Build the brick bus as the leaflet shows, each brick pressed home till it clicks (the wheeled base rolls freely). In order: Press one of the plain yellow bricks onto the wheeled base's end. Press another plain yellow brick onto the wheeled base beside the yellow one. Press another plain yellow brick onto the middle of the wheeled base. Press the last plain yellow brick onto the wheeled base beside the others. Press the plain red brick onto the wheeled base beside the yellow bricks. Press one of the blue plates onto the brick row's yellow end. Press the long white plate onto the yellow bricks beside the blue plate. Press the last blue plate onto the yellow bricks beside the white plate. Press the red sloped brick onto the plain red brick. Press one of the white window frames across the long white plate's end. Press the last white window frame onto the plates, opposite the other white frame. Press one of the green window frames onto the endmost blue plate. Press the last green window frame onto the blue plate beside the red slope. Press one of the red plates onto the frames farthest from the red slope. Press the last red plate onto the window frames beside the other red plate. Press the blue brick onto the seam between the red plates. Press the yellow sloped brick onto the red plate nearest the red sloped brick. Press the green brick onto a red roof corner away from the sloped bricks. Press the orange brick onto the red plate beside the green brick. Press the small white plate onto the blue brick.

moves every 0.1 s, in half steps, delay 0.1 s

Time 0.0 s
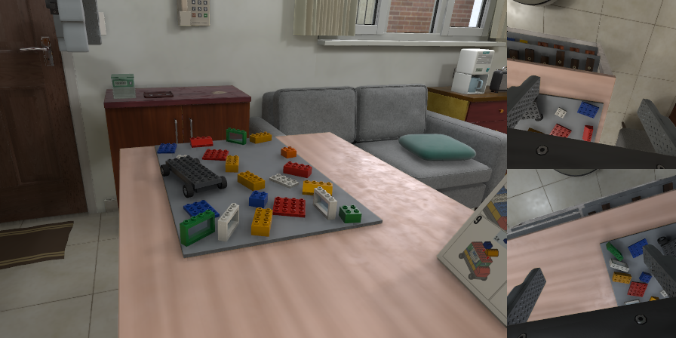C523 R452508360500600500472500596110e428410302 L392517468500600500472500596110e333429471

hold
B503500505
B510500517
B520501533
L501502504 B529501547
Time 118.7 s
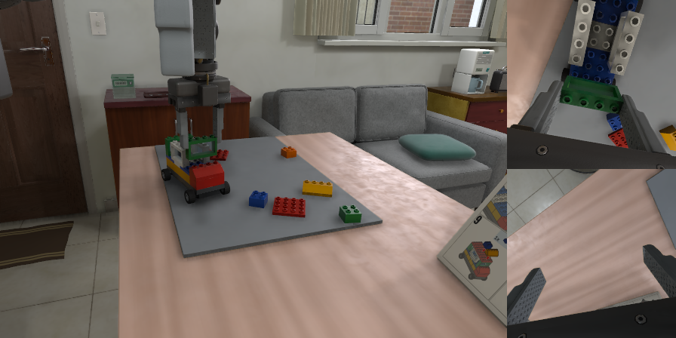C523 R489508325500600500500500600110e449406281 L474559423499600500582500557063e458466475

hold
hold
hold
L500510503
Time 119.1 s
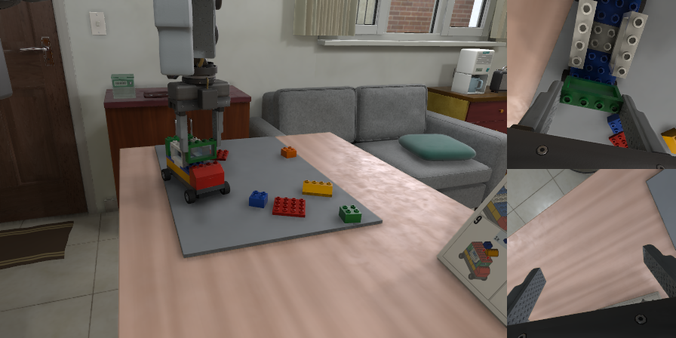C523 R489508325500600500500500600110e449406281 L474560423499600500582500557063e458466475

L498518504
L497520503
L499514499
L502510496
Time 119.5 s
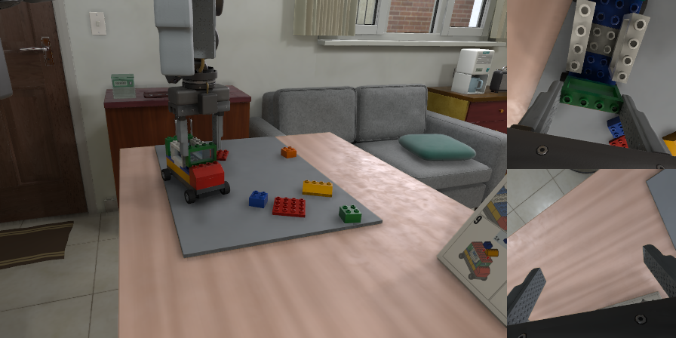C523 R489508325500600500500500600110e449406281 L474563423499600500582500557063e458468475

L503506497
hold
L501504501
L500508503
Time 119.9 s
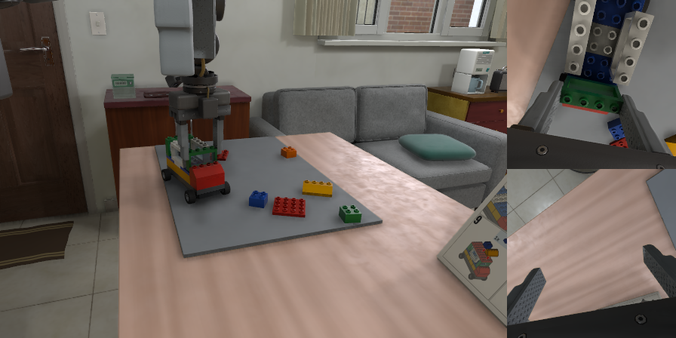C523 R489508325500600500500500600110e449406281 L474564423499600500582500557063e459469475

L500514503
L500518503
L500520503
hold
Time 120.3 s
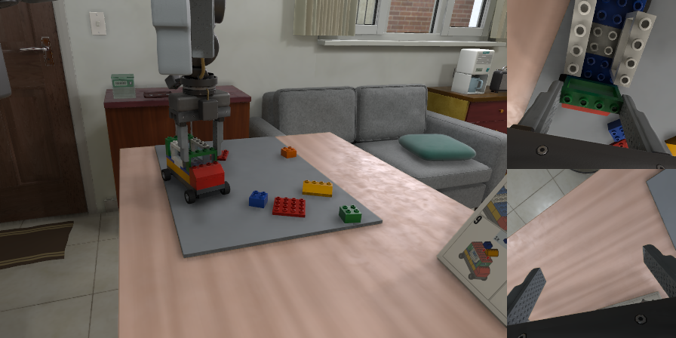C523 R489508324500600500500500600110e449406281 L474565423500600500582500557063e459470475

hold
hold
hold
hold
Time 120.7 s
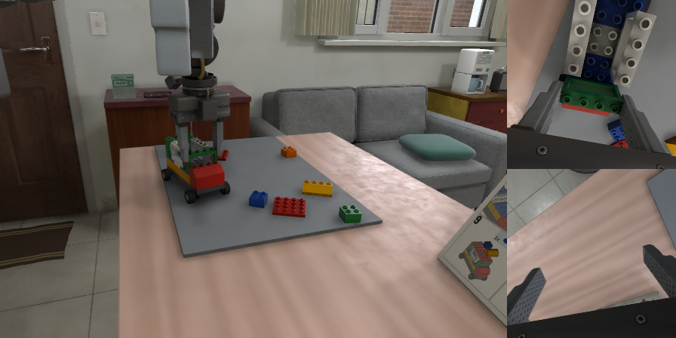C523 R489508324500600500500500600110e449407281 L474565423500600500582500557063e459470475

hold
L500510503
L500502500500500500513
hold
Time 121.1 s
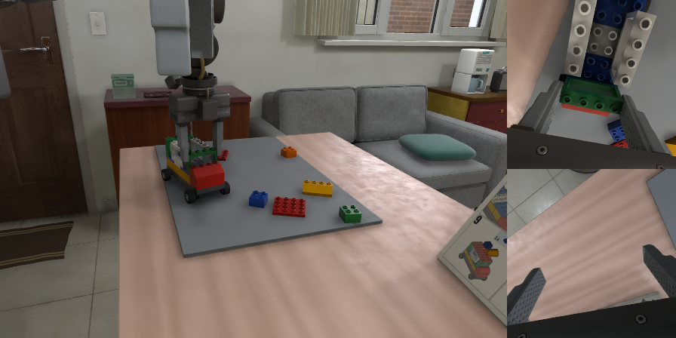C523 R489508324500600500500500600110e449407281 L474565423500600500582500557063e459470475

L500500500
hold
L499496499
L500486500
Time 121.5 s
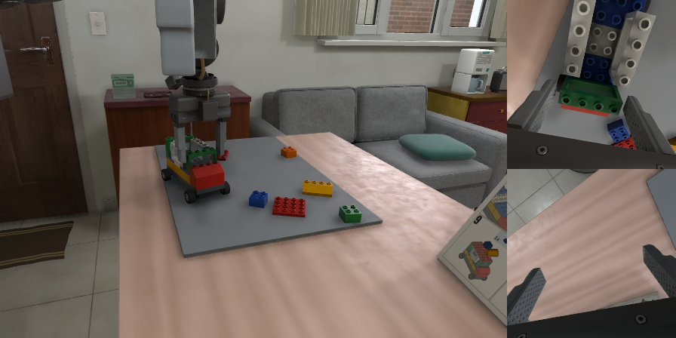C523 R489508325500600500500500600110e449406281 L474565423500600500582500557076e459470475

L501474501
L501462510500502500500
L499456523500508500500
L498468542500514500500e458478534
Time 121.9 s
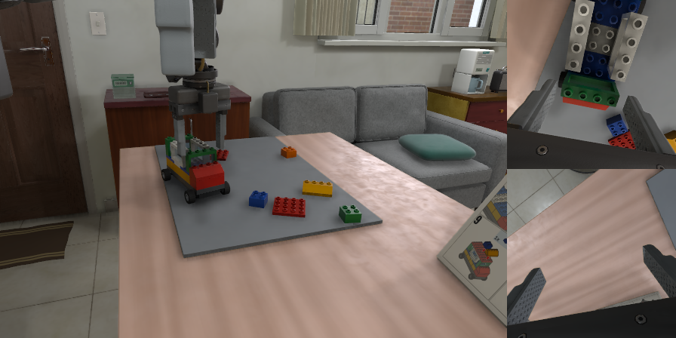C523 R489508325500600500500500600110e449406281 L474558425500600500583500555076e456466477

L499486564500522500500
L501498592500530500500
L502502610500534500500
L500510620500538500500
